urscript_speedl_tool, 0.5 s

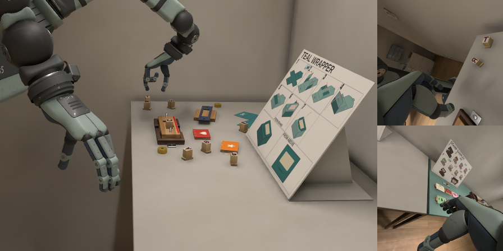R -136 286 630, 0 100 0, 86 0 -52, 81, tips 13 -10 103, 18 89 104, 3 90 105, -11 90 102. L -91 356 1449, -1 99 -16, 100 0 -7, 24, tips 12 -14 104, 13 -64 105, 5 -37 62, -9 -34 55. Base. Camera 461, 1 31 95, 100 -4 0

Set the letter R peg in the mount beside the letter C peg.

speedl(in_tool([0.001, 0.000, 0.000, 0.00, 0.00, 0.00]), a=5) # right
rq_move(0) # right
set_thumb([0.000, 0.000, 0.000]) # right
set_index([0.000, 0.000, 0.000]) # right
set_middle([0.000, 0.000, 0.000]) # right
set_ring([0.000, 0.000, 0.000]) # right
speedl(in_tool([0.179, -0.074, 0.004, 0.01, 0.24, 0.23]), a=5) # left
rq_move(179) # left
set_thumb([0.000, 0.000, 0.000]) # left
set_index([0.000, 0.000, 0.000]) # left
set_middle([0.000, 0.000, 0.000]) # left
set_ring([0.000, 0.000, 0.000]) # left
set_base([0.000, 0.000, 0.000])
